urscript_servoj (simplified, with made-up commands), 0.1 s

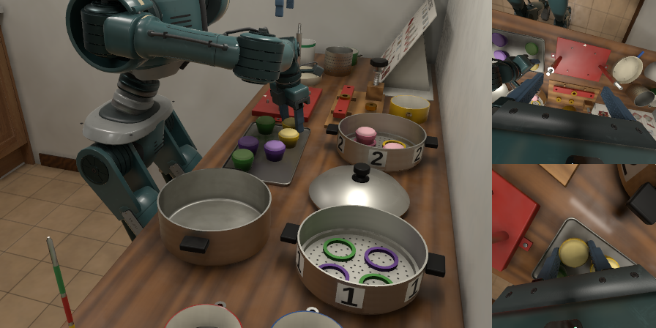R joints 85 2 -103 99 -105 71 50, 361 98 35, 11 13 -99, 77 -64 0, 51. L joints -8 115 38 130 -53 94 -128, 282 281 298, 0 0 -100, 0 100 0, 110. Torso joints 380. Base. Camera 601 -1021 552, -27 83 -49, 95 32 0
right: servoj([1.4887, 0.0409, -1.7972, 1.7302, -1.8258, 1.2439, 0.8678])
right: rq_move(136)
left: servoj([-0.1412, 1.9996, 0.6671, 2.2730, -0.9207, 1.6456, -2.2376])
left: rq_move(0)
set_torso([0.380])
set_base([0.000, 0.000, 0.0000])

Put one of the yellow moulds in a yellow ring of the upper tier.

right: servoj([1.5230, 0.0611, -1.7608, 1.7235, -1.7780, 1.2683, 0.8258])
right: rq_move(141)
